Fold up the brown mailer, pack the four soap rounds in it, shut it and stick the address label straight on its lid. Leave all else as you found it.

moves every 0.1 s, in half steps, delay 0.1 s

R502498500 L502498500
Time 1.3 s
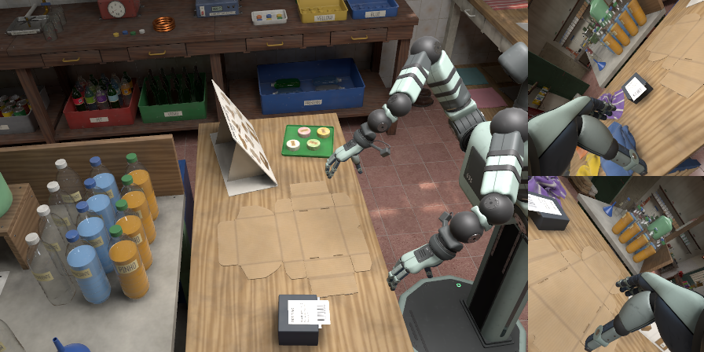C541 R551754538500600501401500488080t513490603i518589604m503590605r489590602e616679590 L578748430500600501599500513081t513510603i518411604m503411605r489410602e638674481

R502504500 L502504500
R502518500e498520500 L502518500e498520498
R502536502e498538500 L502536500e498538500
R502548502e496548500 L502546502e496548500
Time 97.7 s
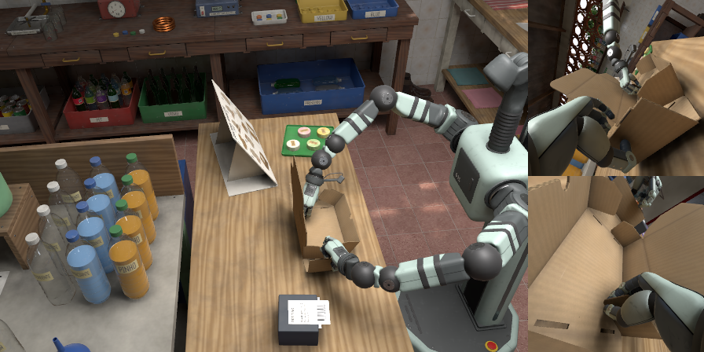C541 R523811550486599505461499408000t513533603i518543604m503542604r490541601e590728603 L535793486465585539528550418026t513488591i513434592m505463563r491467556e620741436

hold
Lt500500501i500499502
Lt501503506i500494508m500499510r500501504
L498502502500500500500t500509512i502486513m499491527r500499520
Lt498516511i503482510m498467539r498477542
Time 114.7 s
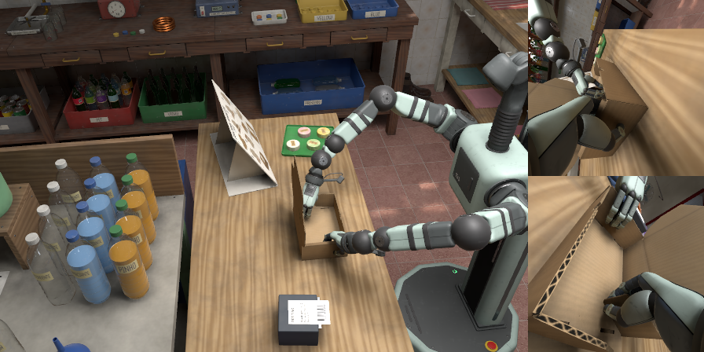C541 R523811550486599504461498408000t514533603i518543604m503542604r490541601e590728603 L541805499466594502519509402010t515459598i519437605m504435605r490433602e615728448

L498502498507502515500m500513497
L498504500508500517500t502480487i497530489m500513497r500505500
L498504502508500517500r500505500
L497504506508500517500t503479485
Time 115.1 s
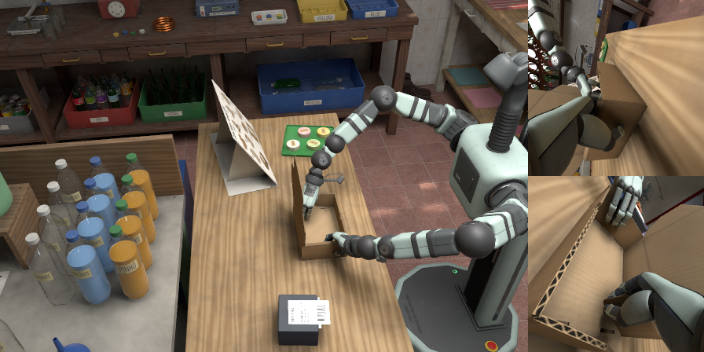C541 R523811550486599504461498408000t514533603i518543604m503542604r490541601e590728603 L541806499455589507515516402008t515459598i520440606m504438605r490436602e616730444

L495506506507502513500i496528489r500505499
L495504506t503481488i496525491m500508497
Lt503478485i497527490m500509497r500505499
hold
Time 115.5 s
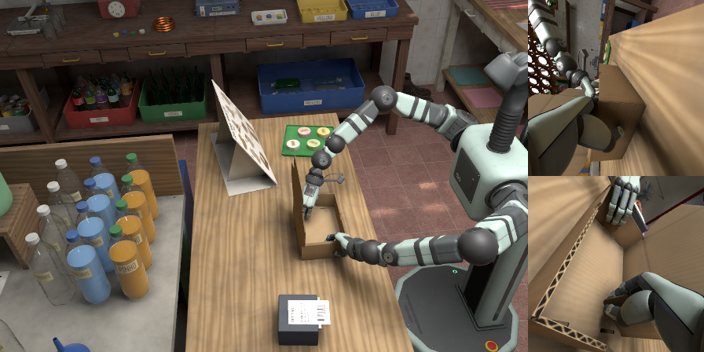C541 R523811550485599505460498408000t514533603i518543604m503542604r490541601e590728603 L541806500449585511513520403008t515460598i519441606m504439605r489437602e618733442

Lt504477485
Lr501505499
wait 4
R507532511t501517493i499491497m501496499 L493502505496500502500t504483490i502523491m500507497r500503499
R507522511t501515494i499492497m501497499r500500501 L493500505492500501500t503489495i502518494m499504498r500502500
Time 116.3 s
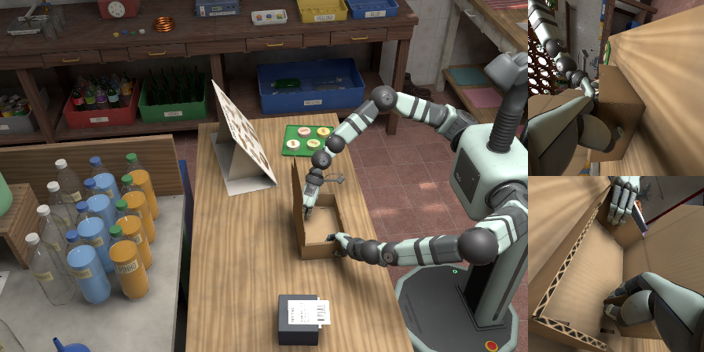C541 R523811550485599505460498408000t514533603i518543604m503542604r490541601e590729603 L541806500449585511512520403008t514460598i515441606m504439605r490438602e618733442

R507512509t501514495i499493498 L496500504488502499500t502494498i501515496m499502499r500501500
R509502509t500513496i499494498m500498499 L498502504488502499500t501496499i498513497m500501500
R509500507t500512496r500499500 L500502502t500498500i498512497
Lt500498499i499510497m500499500r500502500
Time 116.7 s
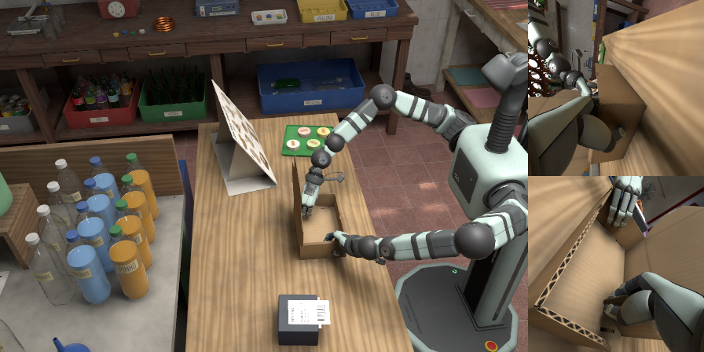C541 R524810551487599506460500408000t513533604i517545605m503543605r489542602e590727603 L540805500449586506510513401010t514463600i518441606m503439605r490438602e617730444

Rt501511496 Lt501498499
Lt501494499i500510498m500505499
Lt501495499i500508499m500505499r500502500
hold
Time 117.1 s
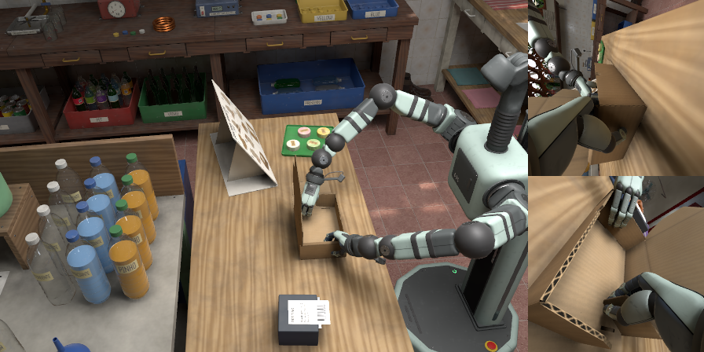C541 R524810551487599506461500408000t514533604i517544605m503543605r489542602e591726604 L540805500449586506511513401011t514465601i518442606m503440605r490439602e617729444

Ri500494498
Rt500510497
Lt501496498
Li499507498m500502500
L504506498
L504518498t502495498i500508498
L502532498
L502542498
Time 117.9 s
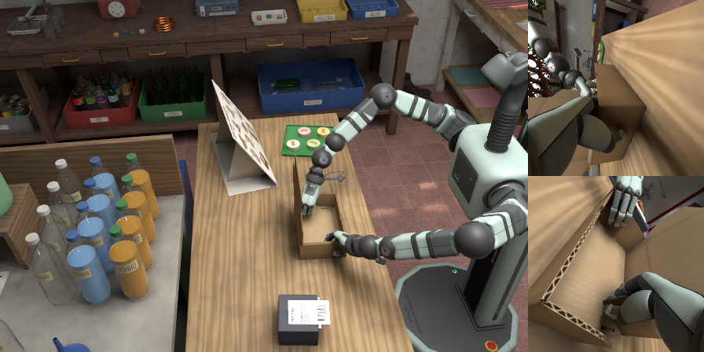C541 R524810551487599506461500408000t513532604i518544605m503543605r489542602e591726604 L540806500448585506510513401011t513465601i517442606m503441605r489440602e617730444

L504542498498500496500
L504544496t500497500i499510497m500502499r500502499
Lt501497500
L503540492
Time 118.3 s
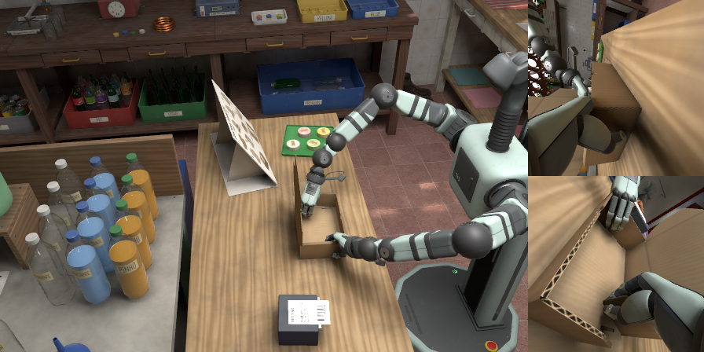C541 R525810551487599506461500408000t513532604i518544605m503543605r489542602e590726604 L540808501449586506511513402009t512467602i518449605m503443605r490441602e615731445

L503538492t502494499m500501500
L503540490
Lt502493498
L503542490i500504499m500501500
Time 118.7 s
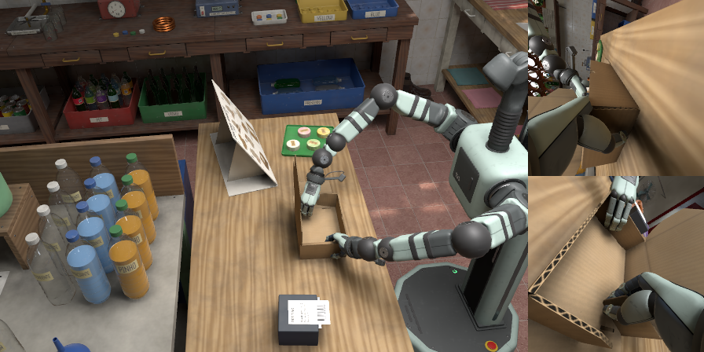C541 R525810551487599506460500408000t513532604i518544605m503543605r489542602e590727603 L541809501450586506511513401009t511469603i517451604m503444604r490442601e615732445

hold
Rm501498499
Rt501511495
hold
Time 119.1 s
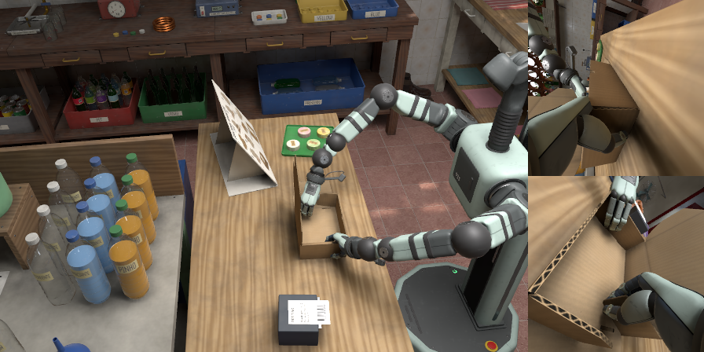C541 R525810551487599506461500408000t513533604i518544605m503543605r489542602e590727603 L541809501450587506511513402008t511468603i517451604m503445604r490442601e615732445

hold
hold
hold
Rt500506498i499496498m500499499 L505530490
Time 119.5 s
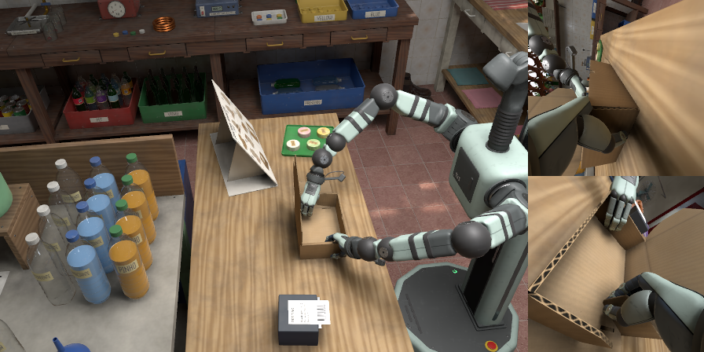C541 R525810551487599506460500408000t514533604i518544605m504543605r489542602e590727603 L541809501450587506511513402008t511468603i517451604m503445604r490442601e615732445

Rt500501500i500499500m500499500r500499500 L507520491498502498500t502495498i500503499
R498502498t500499500i500501500m500501500r500501500 L509510491498500498500t501498500i500501500
L511500493500500498500t500501500i500501500
Rt499500500i500502500m500502500r500502500 L509496495499502494500i500500499m500499500r500499500
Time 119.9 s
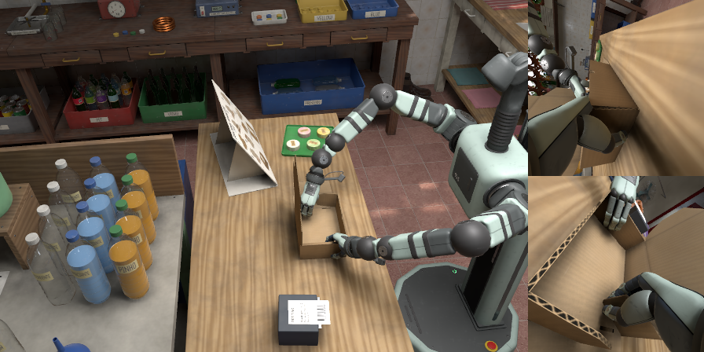C541 R524810551488599506461500408000t514531604i518544605m504543605r489541602e591727603 L541809501452588504512511401008t511468602i517450605m503445604r490442601e615730445

Rt499499500i500502500m500502500r500502500 L502494500497504492500i500502499m500499500r500499500
Rt499496500i500505500m500505500r500505500 L497494506497504490500i500501499
Rt499494500i500509500m500508500r500508500 L495494510497502488500t501501500i500499500m500498500r500498500
Ri500510500r500509500 L495496512495502487500t500505500i500495500m500495500r500495500
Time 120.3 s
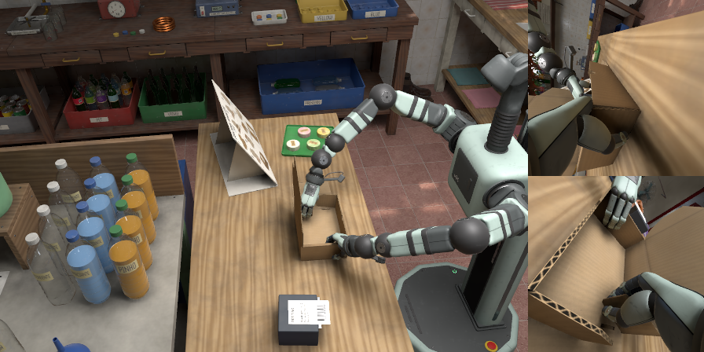C541 R524810550487599506461500408004t514529604i518547605m504546605r489544602e591726603 L541809500459591503511509401011t511470603i517449604m503444604r490441601e615728447

Rt499496500i500509500r500507500 L495496510495504487500t501505500i500496500m500498500r500498500
Rt500496500i500507500 L495496510495504487500t500508500i500495500m500496500r500496500
Ri500504501m500501501 L495498508495502487500t501506501i500497501r500498500
Rt500500501i500500501 L495500508493502485500t501510501i500493501m500494501r500494501
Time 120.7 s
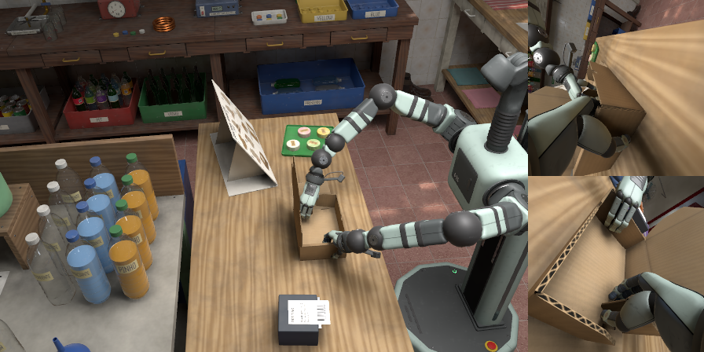C541 R524810551487599506460500408018t512524604i518556604m504553605r489554602e591726604 L540808502467595501510504401021t512477603i517445604m503440604r490438601e612727452

Rt500502501i500498501 L495498508493502485500t501505501i500495501m500496501r500496501
Rt500503500i500496500 L493498507495502486500t501506501i500493501m500494501r500494500
Rt500505498i500499499m500498499r500497500 L493498507495502487500t500501500i500497500m500497500r500498500
Rt501509498i500497499m500497499r500496500 L495498508495502487500t500504500i500495500m500495500r500495500
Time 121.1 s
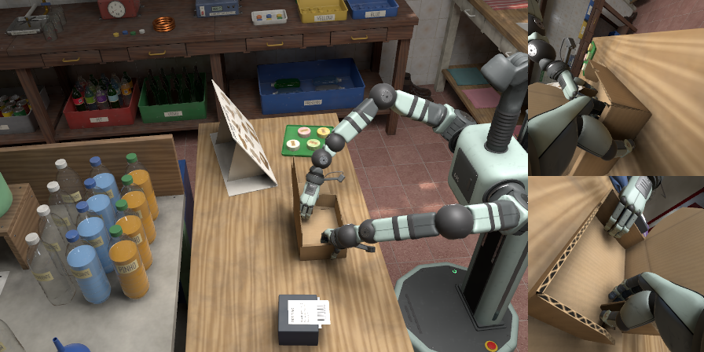C541 R524810551487599506461500408018t513524605i518556605m504554606r489554602e591726604 L539808503478597497508499400036t512485604i517438605m503434605r489432602e608727458

Rt501507498 L495500508495502487500t500501500i500498500m500499500r500499500
Rt501507498i500497499m500498499 L497508508495502487500t500504500i500495500m500496500r500496500
L499514506497502492500t500507500i500493500m500493500r500493500
Ri500498500m500498500r500499500 L500512504t500511500i500490500m500490500r500490500
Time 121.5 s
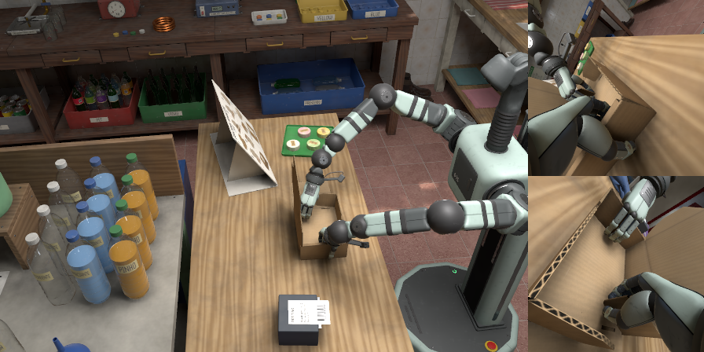C541 R524810551487599506460500408008t513531603i518554604m504551604r489550602e591726604 L538808505487599494507495400043t512487604i517434606m503431605r489429602e605729464

L502508500498500498500t500511500i500492500
Rt500500501r500499500 Lt500509500i500491500m500497500r500497500
Rt499497501i500502500r500498500 Li501491500r500501500
Li501491499m500502500r500502500
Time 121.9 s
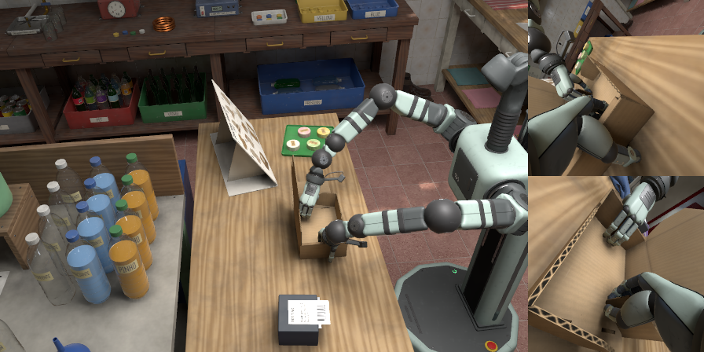C541 R524810551487599506460500408004t514533602i518551604m504549604r489549602e591726604 L538809505489599493506494400062t512500605i517429606m503421605r489419602e604730465

Rt500497501i500501501m500504501r500505500 Li501494499m501500500r500501500
R502498502t500498501i500501501 Lt500493501i500499500m500501500r500502500
R504498502t500498501 Lt500491501i500504500m500501500r500507500
Rt500498500 Lr500508500
